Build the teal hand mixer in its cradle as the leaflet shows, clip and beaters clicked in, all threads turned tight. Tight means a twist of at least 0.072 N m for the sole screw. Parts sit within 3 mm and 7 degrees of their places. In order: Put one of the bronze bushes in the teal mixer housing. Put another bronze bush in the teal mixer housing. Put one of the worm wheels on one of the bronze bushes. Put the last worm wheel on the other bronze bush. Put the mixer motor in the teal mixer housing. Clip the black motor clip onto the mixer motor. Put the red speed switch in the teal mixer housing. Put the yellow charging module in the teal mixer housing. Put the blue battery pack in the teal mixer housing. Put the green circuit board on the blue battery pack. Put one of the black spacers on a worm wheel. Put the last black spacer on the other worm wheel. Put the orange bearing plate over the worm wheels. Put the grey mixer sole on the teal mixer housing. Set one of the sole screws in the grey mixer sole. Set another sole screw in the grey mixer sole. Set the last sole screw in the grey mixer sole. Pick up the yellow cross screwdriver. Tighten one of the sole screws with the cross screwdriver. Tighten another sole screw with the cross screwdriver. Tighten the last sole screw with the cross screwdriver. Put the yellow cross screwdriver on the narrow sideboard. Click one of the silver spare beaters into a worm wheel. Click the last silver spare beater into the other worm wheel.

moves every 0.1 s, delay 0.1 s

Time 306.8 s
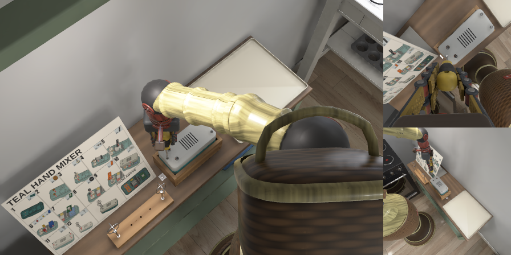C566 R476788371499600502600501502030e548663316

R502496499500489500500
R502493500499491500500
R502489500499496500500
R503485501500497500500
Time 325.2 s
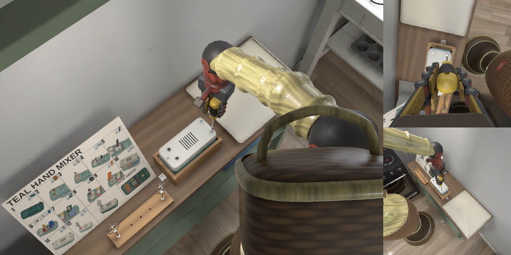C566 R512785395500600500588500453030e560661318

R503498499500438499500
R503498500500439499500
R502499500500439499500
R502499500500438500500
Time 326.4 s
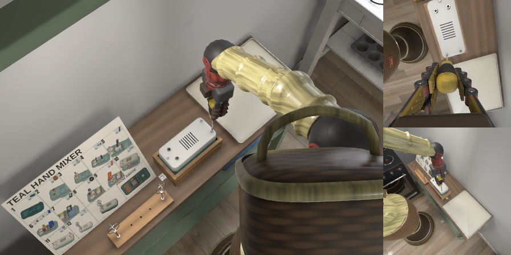C566 R513785396500600500444500583030e560661319

R501498499500462500500
R501498499
hold
R502498499501500500500
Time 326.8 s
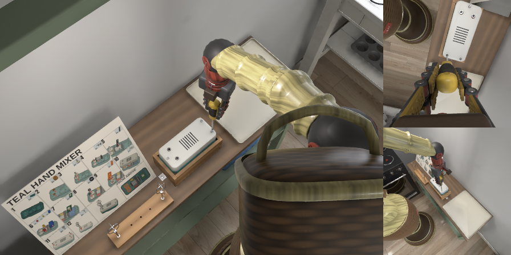C566 R513785396500600500413500550030e560661319

hold
hold
R501500500498500501500
R501502500498500502500
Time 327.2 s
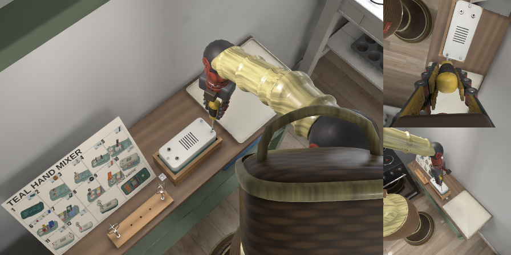C566 R513785396500600501413500550030e560661318

R501506500
R502508499500504501500
R502506498500524500500
R502501498500547500500
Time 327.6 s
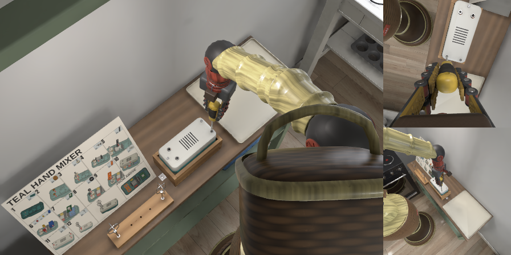C566 R513788397499600499416500554030e559662320

R502499498499559501500
R502499499499562502500
R502499499499562502500
R501499498500562501500
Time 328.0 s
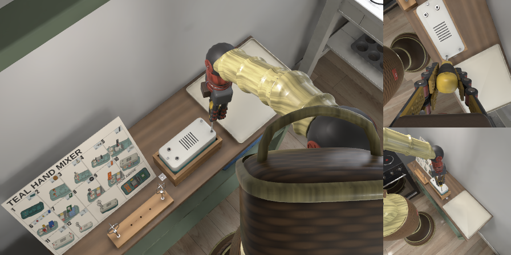C566 R513788396498600500484500599030e559662320

R500499498500562501500
R500499499500562501500
R501499499500562501500
R501499499500562501500
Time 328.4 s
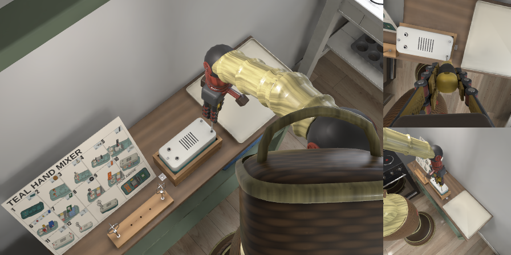C566 R513788395499600501566500575030e559662319

R501499499501562501500
R501499499501562500500
R501499499501562500500
R501499500500562500500
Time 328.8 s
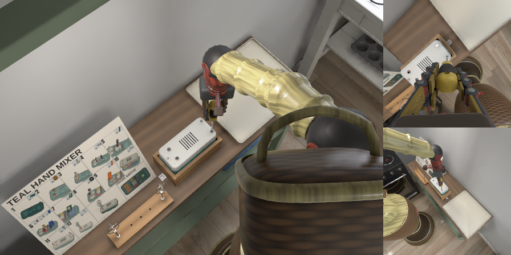C566 R512788395500600501600500496030e559662319

R501499500500562500500
R501499500500562500500
R501499500500562500500
R501499500500562500500
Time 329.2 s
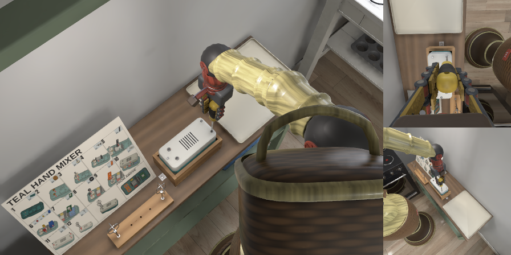C566 R512788396501600500560499420030e558662320

R501499500500562500500
R502499500500562500500
R502499500500562500500
R502498500500558500500
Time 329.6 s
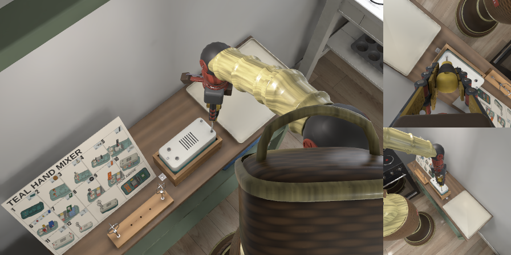C566 R512788396501600499476499403030e558662321

R502493500500537499500
R502487500500511499500
R501488499500478500500
R501494498500453500500
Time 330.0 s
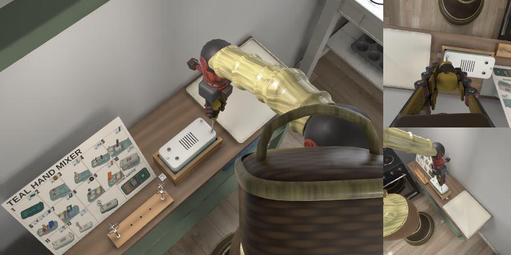C566 R512786396502600499440500420030e558662321

R501498498500440500500
R501498498500438500500
R502498498500438500500
R502498498500438500500
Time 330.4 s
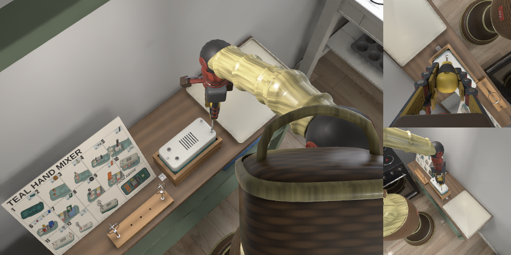C566 R512785396502600499520499402030e559662320

R502498498501438500500
R503499498501438500500
R503499499501438499500
R503498499500439499500
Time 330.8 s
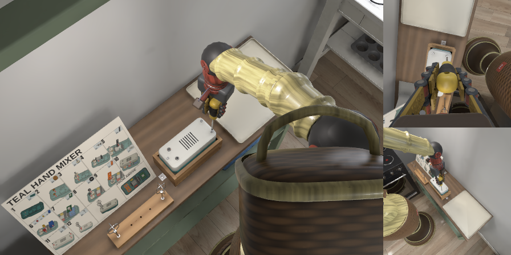C566 R512785395501600501589500453030e560661318

R502498500500439499500
R503498500500438500500
R503498500500438500500
R503498500501438500500
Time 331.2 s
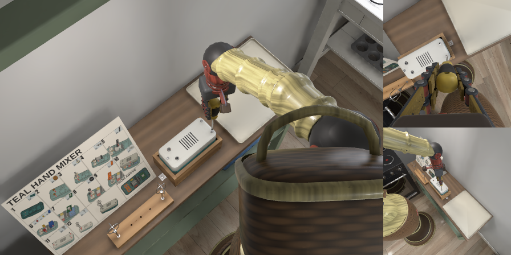C566 R513785396500600501592500539030e560661318

R502498500501438500500
R502498500501438500500
R501498501500438499500
R501498501500438499500
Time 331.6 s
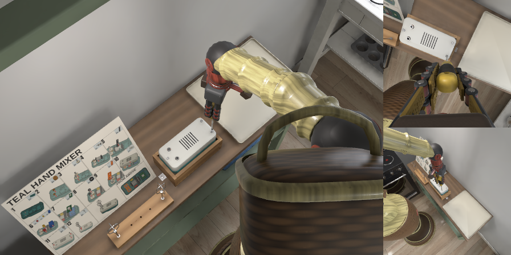C566 R513785396498600501528500596030e561661318

R501498500501438500500
R501499500501438500500
R502499499501438500500
R501498500500442500500
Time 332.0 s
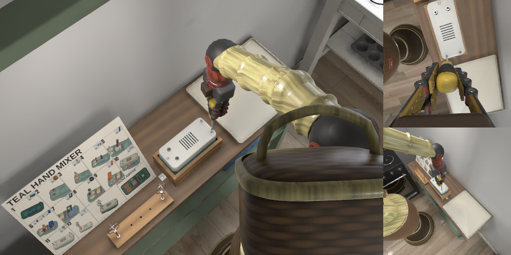C566 R513785396498600499443500582030e560661319

R501498500500462500500
hold
hold
R501498499500500500500
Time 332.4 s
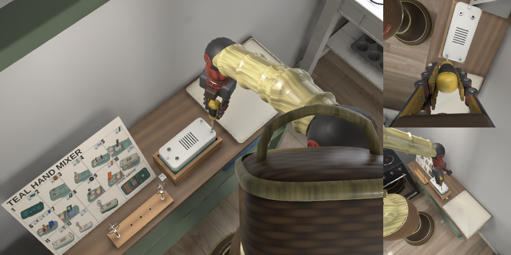C566 R513785397499600498413500550030e560662320

hold
R501499499500501500500
R501501498500503500500
R502505498500501501500
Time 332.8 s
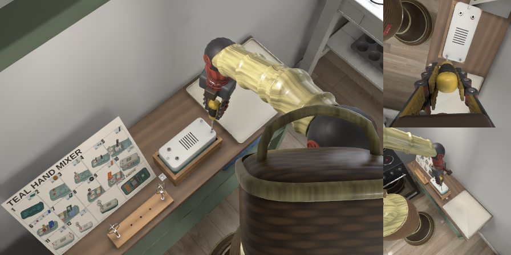C566 R513785396499600498414500551030e559662320

R502508499500502501500
R503506499500522501500
R502501499500546501500
R502498498500559501500
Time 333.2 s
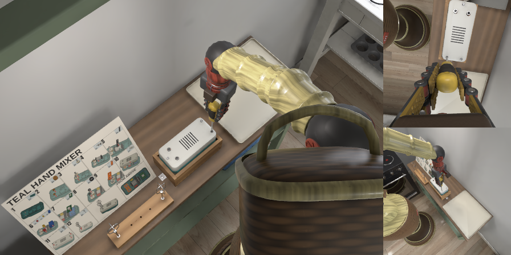C566 R513788396498600498421500561030e559662321

R502498498500562501500
R502498499499562501500
R502498499499562501500
R501498499499562501500
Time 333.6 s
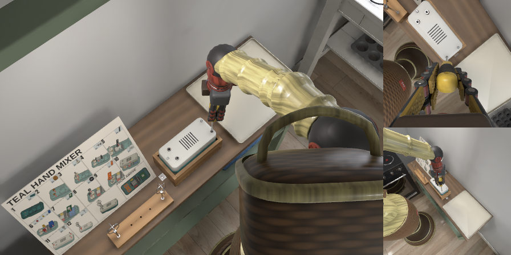C566 R513788396497600501506500600030e560662319

R501498498500562501500
R501498498500561501500
R501498498500561501500
R501498499500562501500
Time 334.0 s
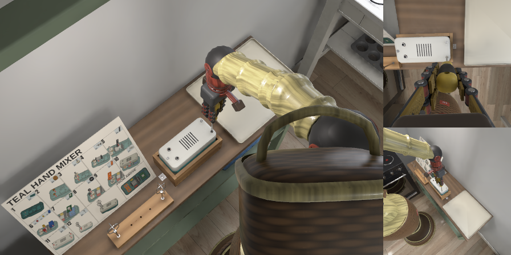C566 R513788395499600502581500559030e560662318

R501498499500562500500
R501498500500562500500
R501499500500562500500
R501499500500562500500
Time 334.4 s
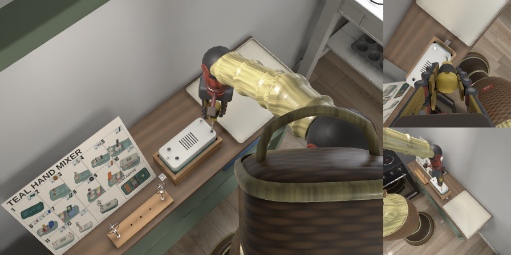C566 R512788395501600502597500475030e559662319

R501499499500562500500
R501498500500562500500
R501498500500562500500
R501498500500562500500
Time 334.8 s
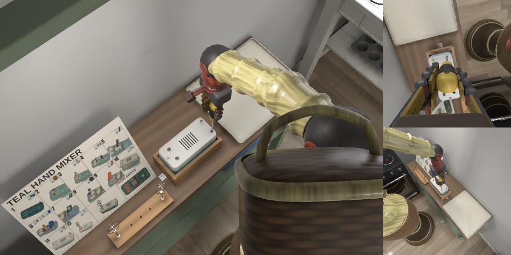C566 R512789396502600500542500409030e558662320

R502499500500562500500
R502499500500562500500
R502499500500558500500
R502498500500537500500
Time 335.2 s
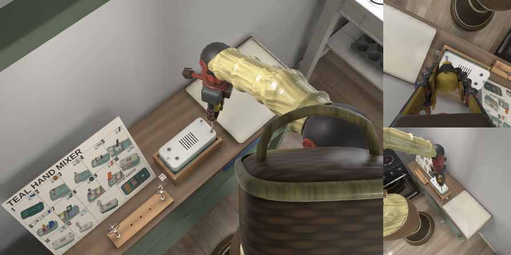C566 R512789396501600499456499410030e558662321

R502498500500515500500
hold
R501498499
R501497499500500499500
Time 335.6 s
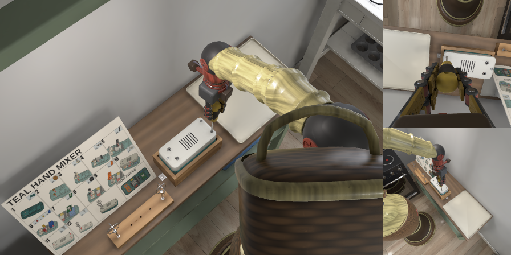C566 R512789396501600498437499423030e558662321

R502492499
R502488499500496500500
R502489499500477500500
R501494498500456500500
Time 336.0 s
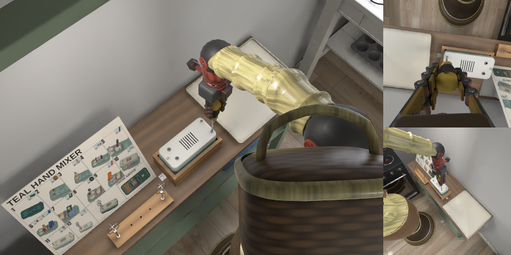C566 R512786396502600498441500419030e558662320

R501497498500445500500
R501498499500443500500
R502499498500443499500
R502499498500442499500
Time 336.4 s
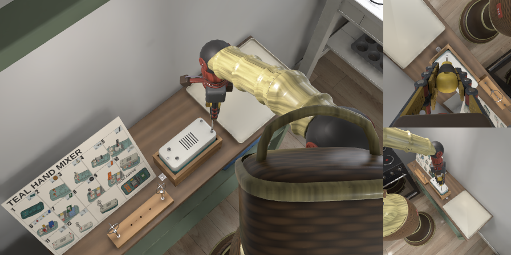C566 R512785396502600500514499401030e559662319

R502498498501442500500
R502498498500443500500
R503498498500443500500
R502498499500442500500
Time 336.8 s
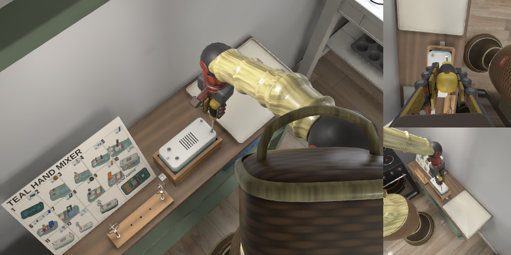C566 R512785395502600501582499443030e560661318

R502498500501442500500
R503498500501442499500
R503498500501442499500
R503498500500442499500
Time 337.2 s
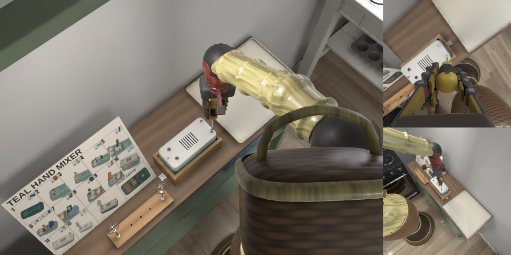C566 R513785395500600502598499522030e560661317

R502498500500443500500
R502498500500446500500
R502498500501465500500
R502498499501486500500
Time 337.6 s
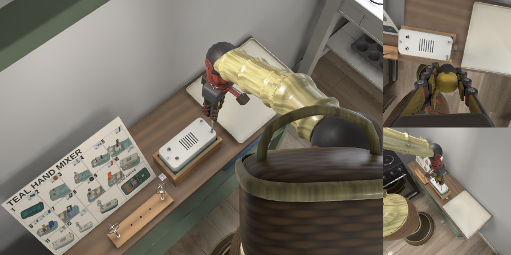C566 R513785396498600501554500584030e561661317

hold
hold
R501500499500502500500
R501502499
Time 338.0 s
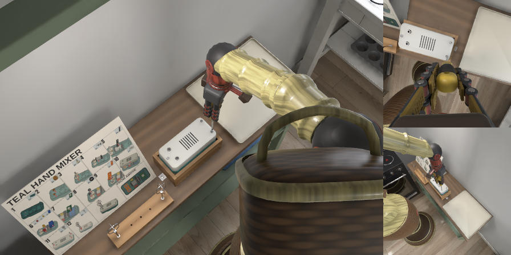C566 R513785395498600502550499587030e561661317

R501507499
R502510499500502501500
R502507498500521501500
R501502498501543501500
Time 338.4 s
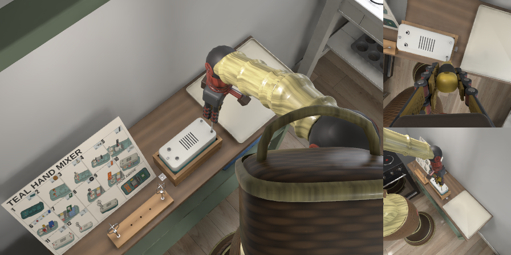C566 R513789395498600502554500584030e560662318

R500501497500555500500
R500501498500558500500
R500501499499558501500
R501501499499558501500
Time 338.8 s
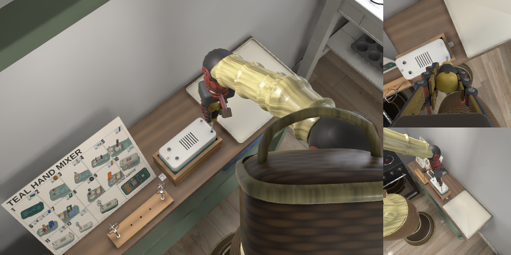C566 R513789395500600504595499533030e560662318

R500501499500558501500
R500501499500558500500
R500501499500558500500
R501501500500559501500
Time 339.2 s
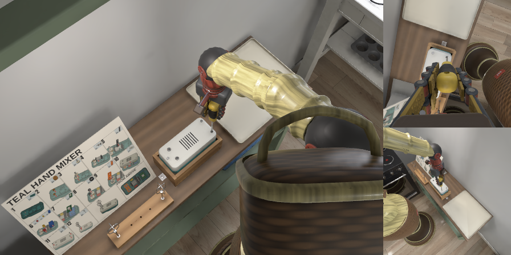C566 R512789395503600502583499444030e558662319

R502501500500559501500
R502501500500558501500
R502501500500558501500
R502501500500558501500
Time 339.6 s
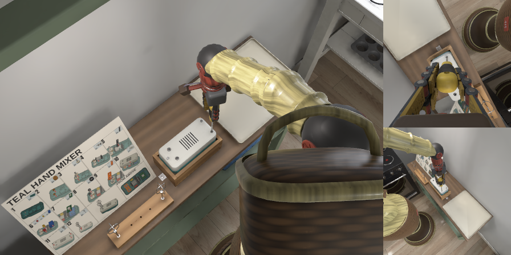C566 R512789396504600500515499401030e557663321

R502501500499559501500
R502501500499555500500
R501501500500535500500
R501501499500514500500
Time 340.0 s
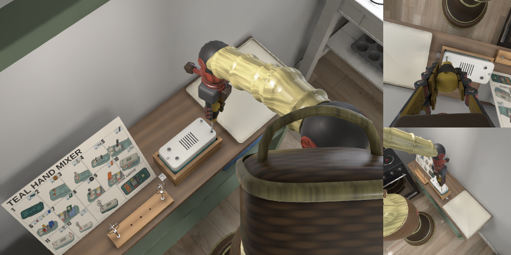C566 R512789396503600497441499419030e557663322

hold
hold
R502494499
R502488498500496501500
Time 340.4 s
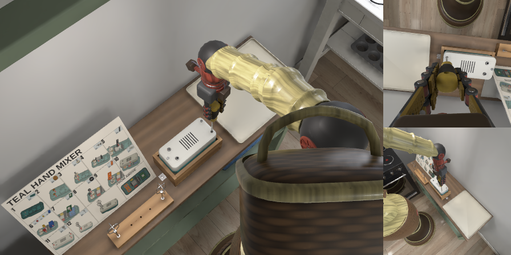C566 R512789396503600497437500423030e557663323

R502487498500476500500
R502493497500454500500
R501497498500442500500
R501498498500440500500
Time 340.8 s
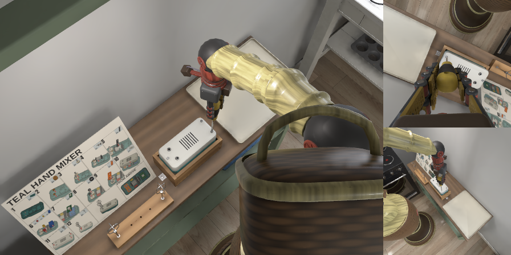C566 R512786396503600498475499403030e558662321

R501498498500439499500
R502498497500439499500
R502498497500440500500
R503498498500444500500
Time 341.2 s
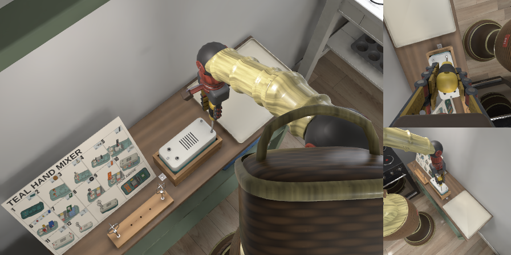C566 R512786395504600501558499418030e558662319

R503498499500463500500
hold
hold
R501499499500500500500
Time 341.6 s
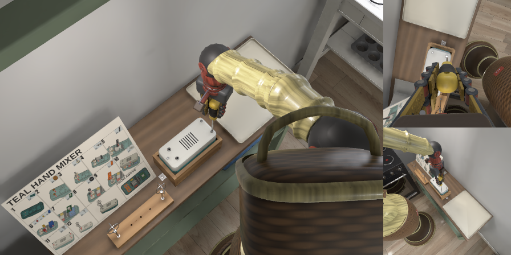C566 R512785395503600502587499450030e559661318

R501499499
R501500500500501500500
R501502500501503501500
R502507500501501501500
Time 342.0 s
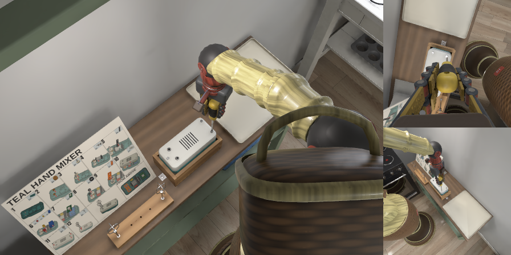C566 R512786395503600502586499450030e559661318

R502510499500502501500
R501507500500522501500
R500503500500545501500
R500502500500558501500
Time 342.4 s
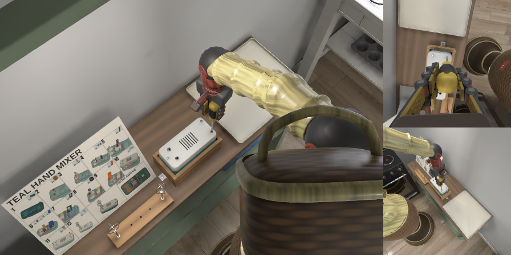C566 R512789395502600502580499439030e558662319

R501502500500561501500
R501502501500561502500
R502502501500561502500
R502502501500561502500
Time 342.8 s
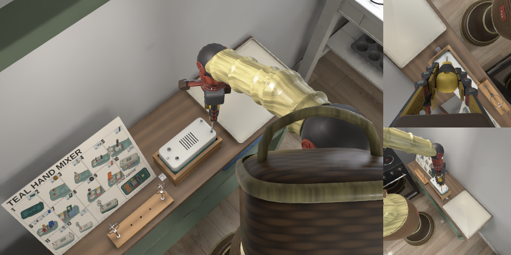C566 R512789396504600500508499400030e557663321

R501502500501558501500
R501502499501538501500
hold
R502502499
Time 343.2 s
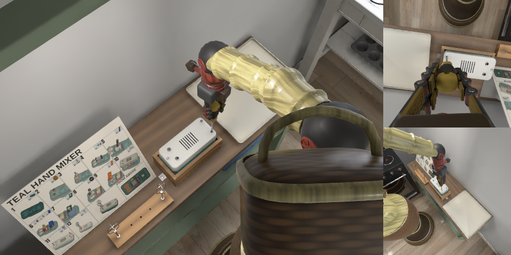C566 R512789396502600498437500422030e557663322

hold
R502501499
R501495499
R501489499500497500500
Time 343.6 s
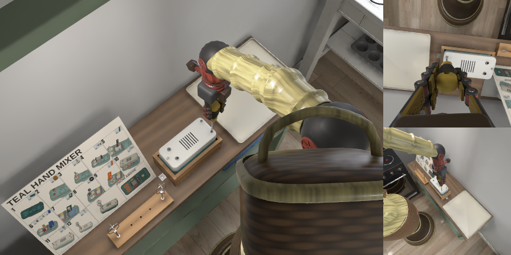C566 R512789396502600498437500422030e557663322

R501488498500477500500
R502493497500456500500
R502497497501445500500
R501498498501443499500
